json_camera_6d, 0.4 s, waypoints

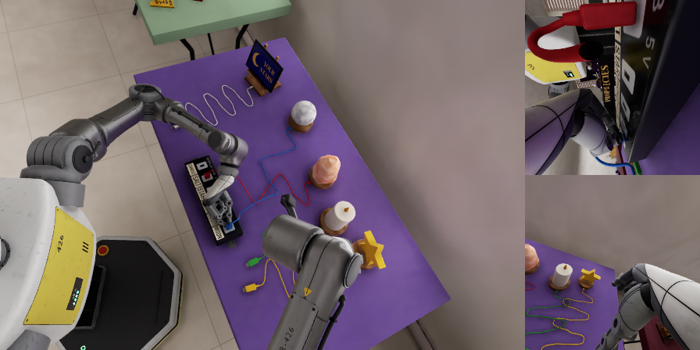R 129 182 705, -12 42 90, 99 5 11, 104, tips 9 -10 133, 25 112 135, 7 113 135, -11 113 131. L -116 148 996, 35 92 18, 84 -39 38, 0, tips 17 -39 134, 19 -55 134, 7 -48 68, -11 -47 60. Camera 1030, 12 -42 -90
{"right": {"position": [0.129, 0.182, 0.705], "rotation": [-0.004, -0.907, 0.421, 0.993, 0.047, 0.112], "gripper": 0.104, "thumb": [0.009, -0.010, 0.133], "index": [0.025, 0.112, 0.135], "middle": [0.007, 0.113, 0.135], "ring": [-0.011, 0.113, 0.131]}, "left": {"position": [-0.116, 0.148, 0.996], "rotation": [-0.415, -0.018, 0.910, 0.840, -0.391, 0.375], "gripper": 0.000, "thumb": [0.017, -0.039, 0.134], "index": [0.019, -0.055, 0.134], "middle": [0.007, -0.048, 0.068], "ring": [-0.011, -0.047, 0.060]}}

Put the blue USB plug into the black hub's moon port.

{"right": {"position": [0.129, 0.182, 0.705], "rotation": [-0.004, -0.907, 0.420, 0.993, 0.047, 0.111], "gripper": 0.104, "thumb": [0.009, -0.010, 0.133], "index": [0.025, 0.112, 0.135], "middle": [0.007, 0.113, 0.135], "ring": [-0.011, 0.113, 0.131]}, "left": {"position": [-0.115, 0.149, 0.994], "rotation": [-0.418, -0.021, 0.908, 0.840, -0.390, 0.377], "gripper": 0.000, "thumb": [0.020, -0.068, 0.120], "index": [0.024, -0.030, 0.119], "middle": [0.007, -0.048, 0.068], "ring": [-0.011, -0.047, 0.060]}}
